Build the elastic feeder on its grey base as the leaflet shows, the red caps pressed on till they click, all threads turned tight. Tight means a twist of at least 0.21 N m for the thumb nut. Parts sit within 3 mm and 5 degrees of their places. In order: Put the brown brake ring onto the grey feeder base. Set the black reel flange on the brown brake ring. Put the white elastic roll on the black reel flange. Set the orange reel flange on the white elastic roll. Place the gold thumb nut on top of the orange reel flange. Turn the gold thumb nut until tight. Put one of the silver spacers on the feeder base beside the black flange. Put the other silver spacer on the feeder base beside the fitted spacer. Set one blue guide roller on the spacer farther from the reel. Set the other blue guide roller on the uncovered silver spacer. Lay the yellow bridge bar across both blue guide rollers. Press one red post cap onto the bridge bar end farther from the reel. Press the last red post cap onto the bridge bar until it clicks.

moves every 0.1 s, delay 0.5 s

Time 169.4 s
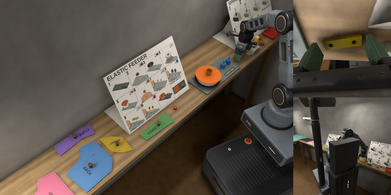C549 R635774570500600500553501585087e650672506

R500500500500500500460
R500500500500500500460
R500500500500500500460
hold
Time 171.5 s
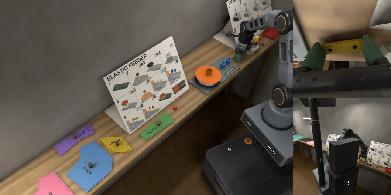C549 R634770570500600500553500585077e650671504

R468484470499510500500
R471489472500509500500
R477496477500506500500
R483502483499504500500
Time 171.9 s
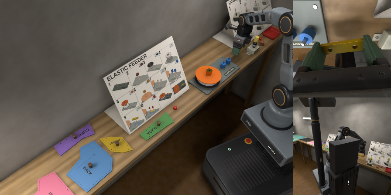C549 R623755561500600501561500579077e649665493

R490508491
R496511496500501501500
R499508499
hold
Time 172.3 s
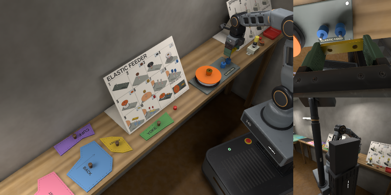C549 R612751550501600500570499571077e648662485

R500500500
hold
hold
R500503500
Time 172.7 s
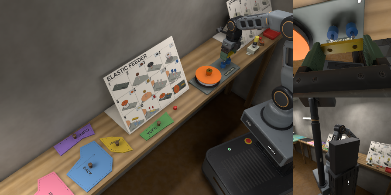C549 R610754548500600500571500570077e646662485

R500506500
R500508500
R500508500
R500506500
R500505500
R500505500
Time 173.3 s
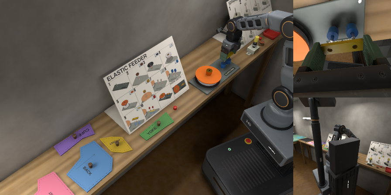C549 R610756548500600500571500570077e646663486

R500506500
R500506500
R500507500
R500507499
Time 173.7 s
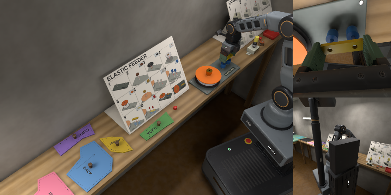C549 R610758548500600500571500570077e645663487

R500507500
R500505500
R500503500
hold
